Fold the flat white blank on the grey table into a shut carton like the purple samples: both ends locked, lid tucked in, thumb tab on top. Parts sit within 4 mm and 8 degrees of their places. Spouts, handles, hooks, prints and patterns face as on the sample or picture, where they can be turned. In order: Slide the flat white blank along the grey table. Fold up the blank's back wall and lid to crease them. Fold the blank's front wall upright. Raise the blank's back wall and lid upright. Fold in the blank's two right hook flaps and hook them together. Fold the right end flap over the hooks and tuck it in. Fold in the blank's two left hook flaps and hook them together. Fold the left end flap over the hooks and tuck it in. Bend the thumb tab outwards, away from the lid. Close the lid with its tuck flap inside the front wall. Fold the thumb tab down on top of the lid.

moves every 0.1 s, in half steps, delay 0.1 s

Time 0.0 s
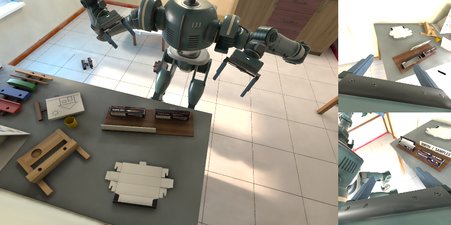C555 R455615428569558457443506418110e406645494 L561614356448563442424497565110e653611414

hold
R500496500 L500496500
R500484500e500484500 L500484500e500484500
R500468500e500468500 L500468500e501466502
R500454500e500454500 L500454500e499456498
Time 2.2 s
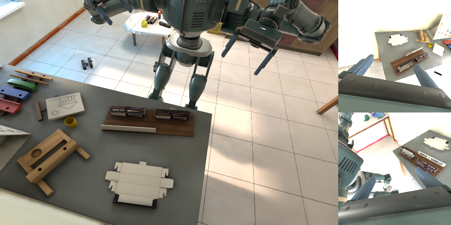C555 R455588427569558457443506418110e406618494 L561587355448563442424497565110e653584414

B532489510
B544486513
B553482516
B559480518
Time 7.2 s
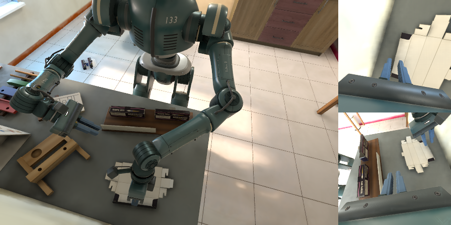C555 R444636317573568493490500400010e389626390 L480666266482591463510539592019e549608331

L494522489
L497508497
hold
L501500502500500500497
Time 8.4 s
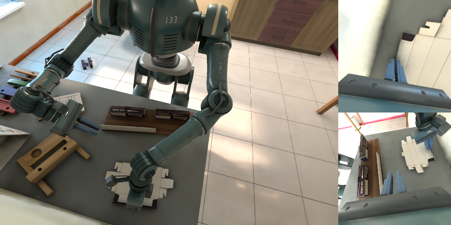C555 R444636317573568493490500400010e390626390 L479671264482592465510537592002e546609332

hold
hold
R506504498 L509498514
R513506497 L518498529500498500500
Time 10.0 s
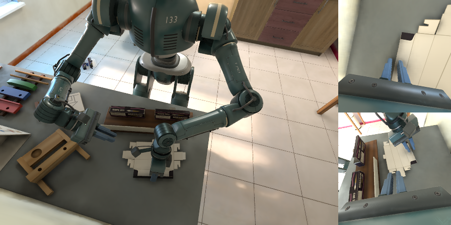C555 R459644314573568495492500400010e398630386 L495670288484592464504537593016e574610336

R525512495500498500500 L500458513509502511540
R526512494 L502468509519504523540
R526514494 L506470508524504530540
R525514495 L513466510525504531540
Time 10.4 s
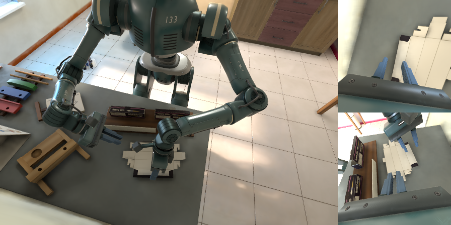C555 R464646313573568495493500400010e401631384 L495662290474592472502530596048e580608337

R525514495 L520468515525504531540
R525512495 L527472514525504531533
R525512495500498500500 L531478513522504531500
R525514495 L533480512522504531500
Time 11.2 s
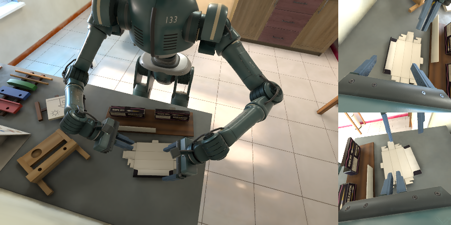C555 R475652311573568496494500400010e407633381 L507652296435576506502495600094e595611347

R506504498 L508494504515502519500
hold
hold
R500500500
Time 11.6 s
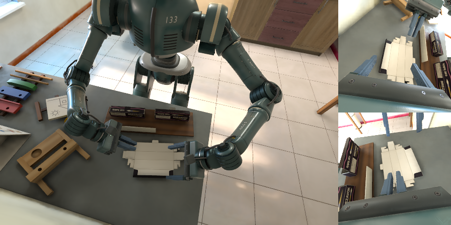C555 R476652311573568497495500400010e408633381 L508651297427567513505486599094e596612348

R502502499 L497502500
R509514498 L489512499
R515528496498498501500 L479526499500498500500
R523542494500496503500 L466540499499496498500
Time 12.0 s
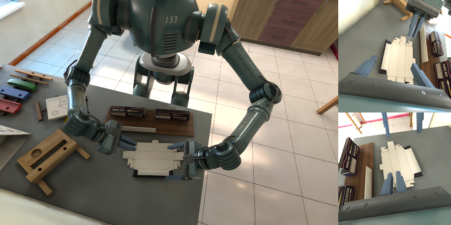C555 R477654311573568497495500400010e409633380 L507653296427568513505486599094e594614347

R528552493500496503500 L459550500500496497500
R526558494500496503500 L458556503
R517560496 L464556503500496500500
R512548498500498503500 L473546504499496498500
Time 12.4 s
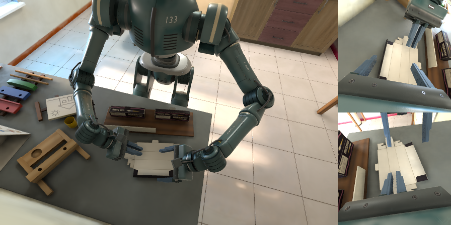C555 R482665309572570499498500400010e415635379 L499663297428568512502486599094e588618346

R506536501500498503500 L483532504
R503518500 L491516502500498500500
R498516501
hold
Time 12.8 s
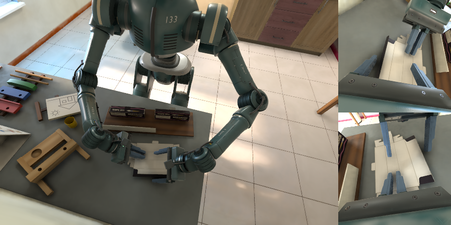C555 R484670309572570499500499400010e416636379 L495669298428569510500486599094e587620346

hold
L501498507
L501498517
L501494517
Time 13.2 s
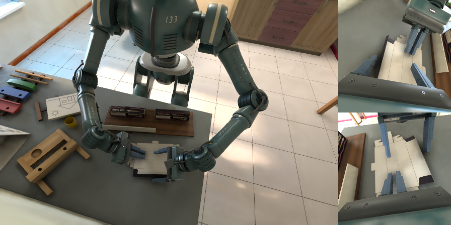C555 R484670309572570499500499400010e416636379 L496669299428569510500486599094e588620347

L500486510503500500500
L499474506517502499500
L498466504530502499500
L500462503538500500500
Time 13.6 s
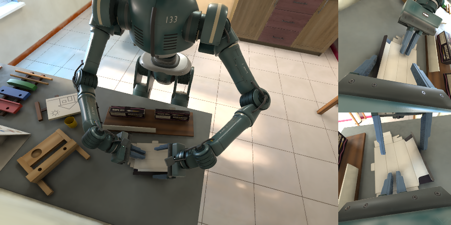C555 R484670309572570499500499400010e416636379 L496665301428568515500479598094e589619346

L500462503540500501500
L501462504540500501500
L498468507536502499500
L500494513523500500500
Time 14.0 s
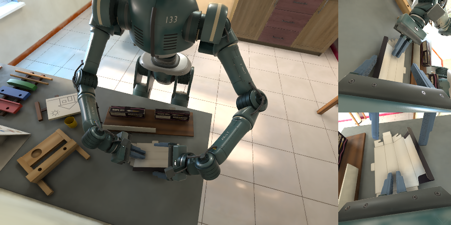C555 R484670309572570499500499400010e416636379 L496656302428560535500450587094e582617342

L504524517
L510538522
L513538523497500500500
L521532529484500500500
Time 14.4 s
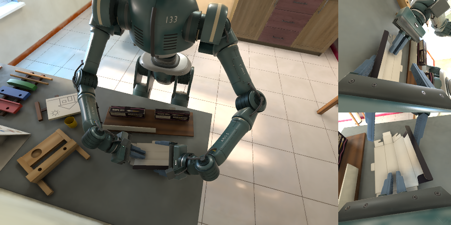C555 R484670309572570499500499400010e416636379 L497662307428559537500447585094e584619344

L528528534472500500500
L529524533463500499500
L524524527462500500500
L515522519462500500500
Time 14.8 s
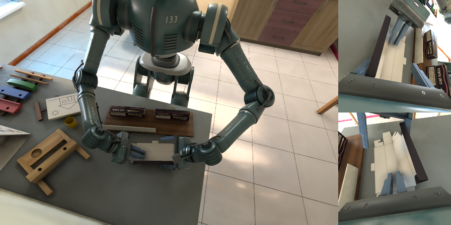C555 R484670309572569499500499400010e416636379 L503667313428566521500469595094e597619352

L510522512462500500500e537488527
L505522509463500499500
L502522506466500499486
L500516503477500500500
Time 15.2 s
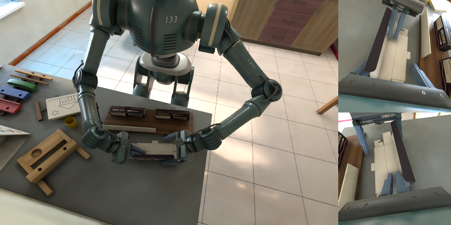C555 R484670309572569499500499400010e416636379 L504671315428570503500496600092e603617357

L499508498
L499506496
L500506490
L501506489
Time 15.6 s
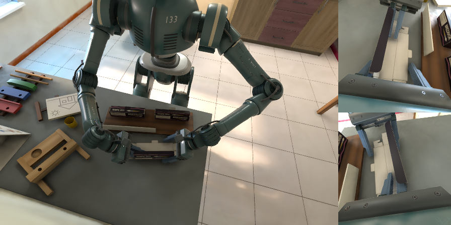C555 R484670309572570499500499400010e416636379 L504671315428569500500500600081e604617358

L501504489
L500498490
L500492490
L500480487
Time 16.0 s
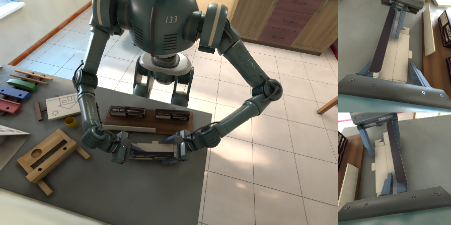C555 R484670309572570499500499400010e416636379 L504671314428569501501500600080e603618358

L501472486
L500470482
R497514503503500503490 L501476479500500500460
R497508503 L499488486500500500460
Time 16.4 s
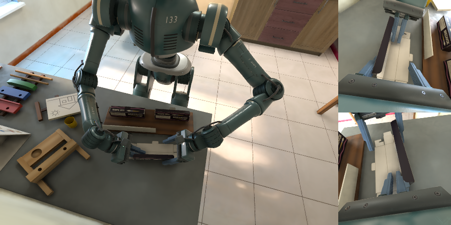C555 R484670309572570499500499400010e416636379 L504666311428569500500500600079e603616356

R498502501 L499496496500500500465
Re504504502 L500502503501500502500
L500506503501500504500
L498512501
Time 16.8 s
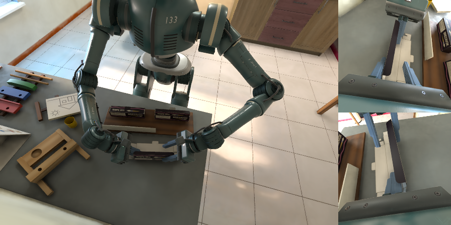C555 R483670309571570500500500400000e416636379 L504665310427568500500500600039e603616356

R496498501500500503500 L497514500498500504500
R477486500500500510500 L496514501500500503500
R456470500500500518500 L498512501
R446460500499500521500 L497512500
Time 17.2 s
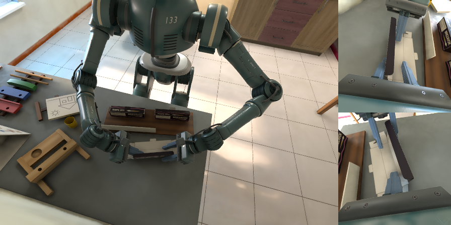C555 R479667309566575500500500400000e413634378 L504668310426567500500500600039e603617357

R446458503500500518500 L498514501
R452452513501500507500 L497516500
R467450526501500494500 L497516500
R521464535500500487500 L497514500
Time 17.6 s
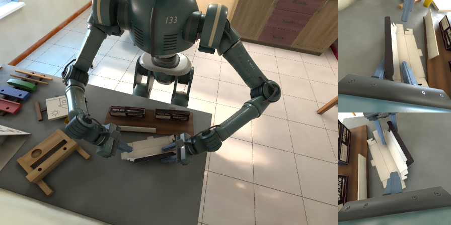C555 R470658311561579499499500400000e408630378 L503670310426567500500500600039e602618357

R573484533500500484500 L500510500
R589498521500500484500
R569504506501500486500e539522497
R537506498
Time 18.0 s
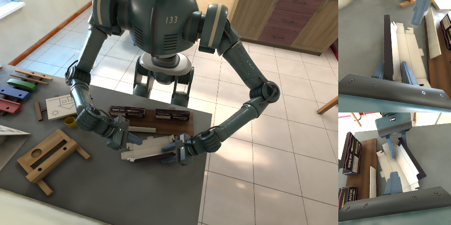C555 R482655316569573499499500400000e408634381 L503671310426567500500500600039e601619357

hold
R502500499499500498500
hold
hold
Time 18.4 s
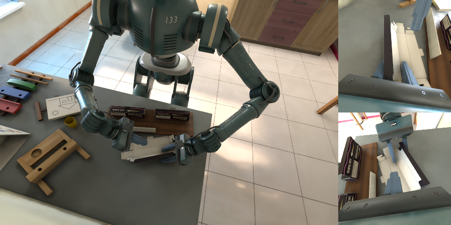C555 R486655316571571499499500400000e412635381 L503671310426567500500500600039e601619357

L500502500
L500500500500500500497
L500500500500500500496
hold
L500500500500500500497
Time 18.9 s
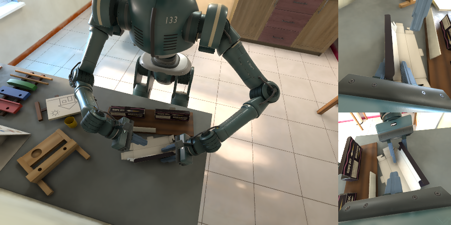C555 R486656316571571499499500400000e412635381 L503671310426567500500500600035e601619357

hold
hold
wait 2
R497500500500500500540 L499500493500500500540
R493500501500500500540 L500500484500500500540
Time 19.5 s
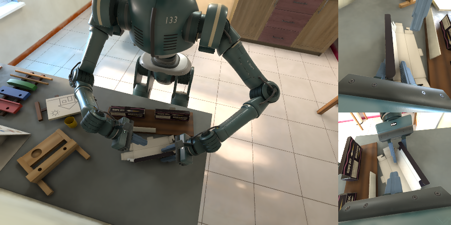C555 R485656316571571499499500400000e412635381 L503671310426567500500500600037e601619356

R490498500500500500540 L501498476500500500540
R490498500500500500540 L502498470499500498534
R490498500500500500534 L500498469
R487498500 L499500467
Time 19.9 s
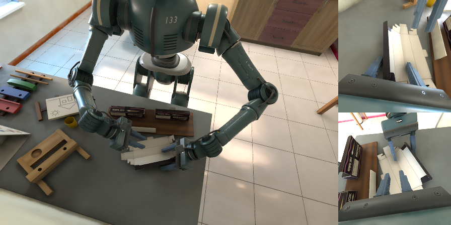C555 R483655316571571499499500400034e410635381 L503671304426567500500500600073e598620354

R487498500 L499500467
R487498500 L500500469
R490498500 L501500476
L500496482
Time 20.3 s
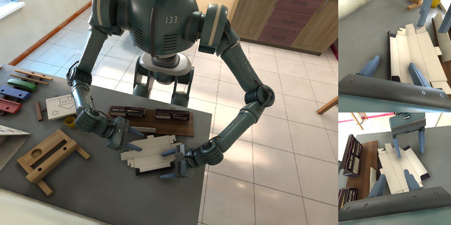C555 R481655316571571499499500400050e409635382 L503671298426567500500500600080e595621352

R497500500 L500484487498500501500
L500472487496500501500
L500472482493500501500
L500480474492500499500
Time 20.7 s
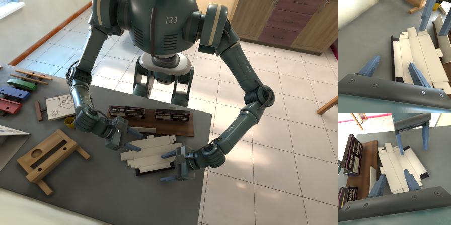C555 R480655316571571499499500400050e409635382 L503667295426567499500503600080e595619351

L500502477494500499500
L500520484
L501530492
L499528493
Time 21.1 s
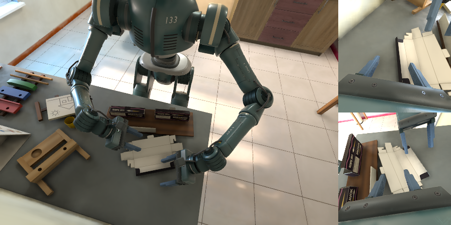C555 R480655316571571499499500400050e409635382 L503669292426567497500505600080e593620350

L499518496
L502508499
L501506502
hold
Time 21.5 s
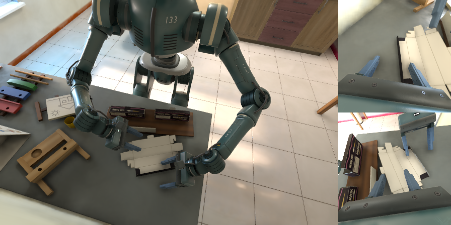C555 R480655316571571499499500400050e409635382 L503671291425567497500505600080e591621349

R501502502500498500497
R500506510500492500500
R500514516500484500500
R500528516500480500500 L501508502
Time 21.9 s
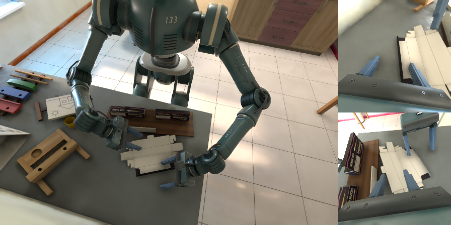C555 R480656318571571503505500400047e409635382 L503671291425567497500504600080e591621349

R503538510500480500500
R503546507500480500500
R503544500500482500500
R503540495500488500500
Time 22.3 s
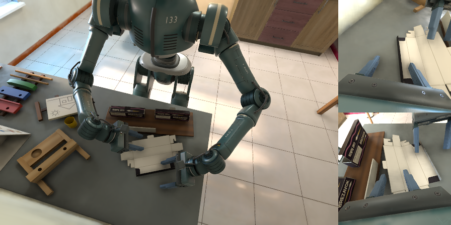C555 R481665320570571513519500402047e412635380 L503671291425566497500504600080e591622350

R502532490
R501520492
R501506494500500500497
R502492493
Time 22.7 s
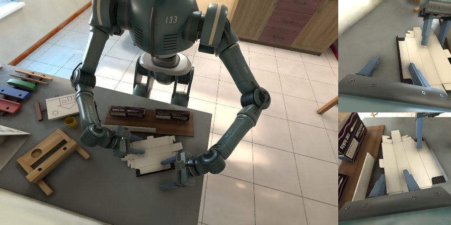C555 R481669319569570515521500402048e414635380 L503671291425566497500504600080e591622350

R503482487
R505478483
R505478481
R505480481
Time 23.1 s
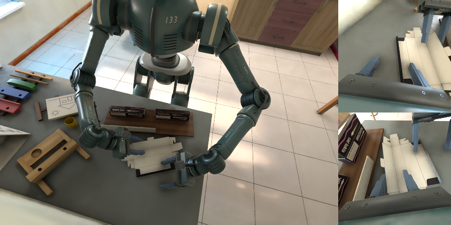C555 R482665316569570515521500402045e415633377 L503671291425566497500504600080e591622350

R505482481500502500497
R503490487500502500496
R500500497
R498508507500500500497
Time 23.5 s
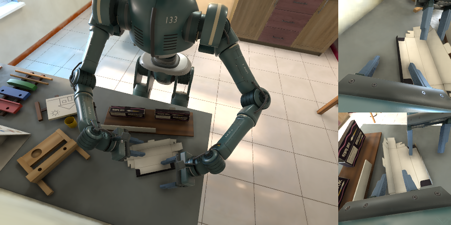C555 R483662313570570514521500402041e416631375 L503671291425566497500504600080e591622350

R496514511
R498514510500500500497
R498514507
R500508503500500500497
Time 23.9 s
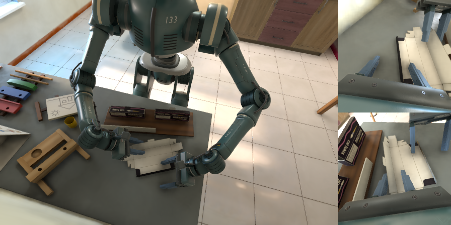C555 R482665315570570514521500402035e415633377 L503671291425566497500504600080e591622350

hold
R500500500500500500497
hold
R500500500500500500497
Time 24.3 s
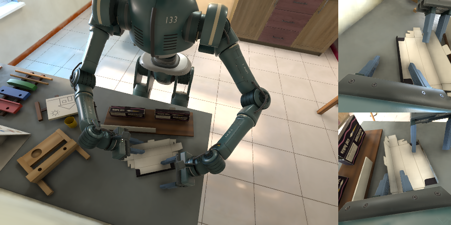C555 R482665315570570514521500402029e415633377 L503671291425566497500504600080e591622350

hold
R500502500500500500497
hold
R500502500500500500497
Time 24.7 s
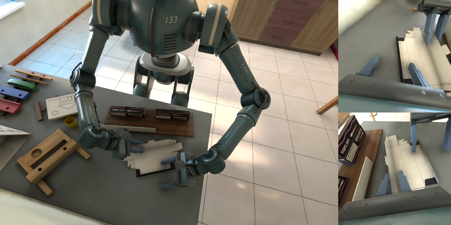C555 R482665316570570514521500402023e415633377 L503671291425566497500504600080e591622350

hold
R500500497500500500497
hold
R502500499500500500497
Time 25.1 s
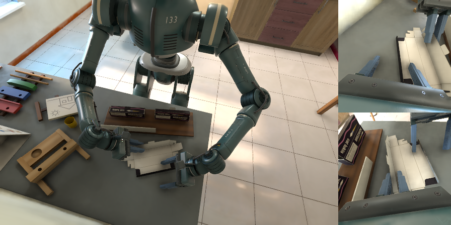C555 R482665315570570514521500402017e415633377 L503671291425566497500504600080e591622350

R500500500
R500500500501500502497
hold
R500500500500500500497
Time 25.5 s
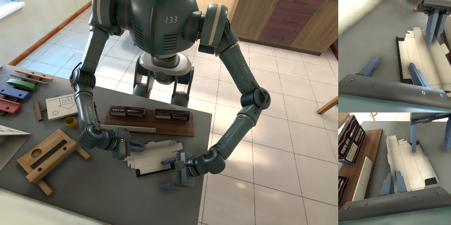C555 R482665315569571515521500402011e415633377 L503671291425566497500504600080e591622350

R500502500
R500502500500500500497
hold
hold
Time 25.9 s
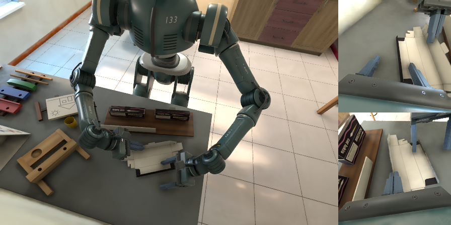C555 R482665316569571515521500402000e415633377 L503671291425566497500504600080e591622350

L501486502499500498514
R500500497 L500466503
R503500495500506500500 L500456503507502499500
R508500494500510500500 L499464506516502497500
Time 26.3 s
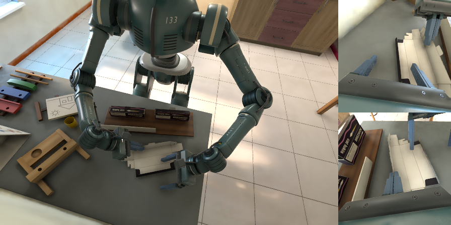C555 R482665315569571514520500402000e415633377 L503666291426567499501503600094e592619349

R511502491500514500500 L497470505522502498500
R511502488500514500500 L492472509522502498500
R510508490500514500500 L484482513522502498500
R508514494500514500500 L477494516522502498500
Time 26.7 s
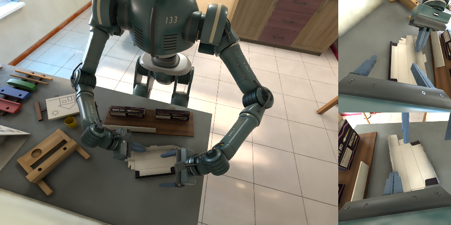C555 R484666313570571507510500401000e415634378 L501660293427568510502487599094e589617346

R506518498500514500500e503520516 L473504514523502497500
R503518500500512500500 L473506514523502497500
R501520502500512500500 L479506512523502500500
R501522504502512499500 L487506506520502499500
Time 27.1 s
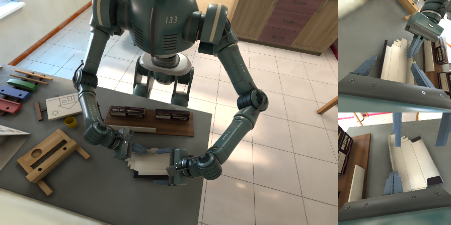C555 R485667312571571500501499400000e415637380 L496661296428566522503471596094e583617342

L493504501513500500500
R501524507504504499500 L497502500504500499500
hold
hold
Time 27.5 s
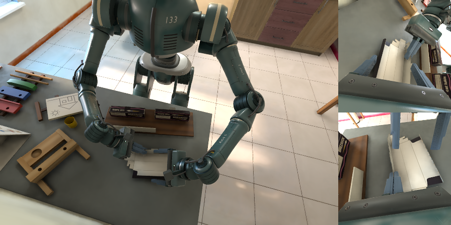C555 R485667312571570496497498400000e414638382 L495661297429565526503466594094e581618341

hold
hold
hold
L500502497
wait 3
R498514504 L500506497496500501500
R498504501504500502507 L500512497490500500500
L500516497486500499500
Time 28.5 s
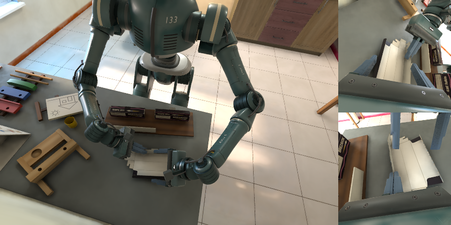C555 R485667312571570497497499400000e414638381 L495662296429566524503468595094e581618342

L500518497484500500500
R501506502 L501520494486498501500
R500512500500498500500 L501520494486498501500
R500518500 L500518497486500499500
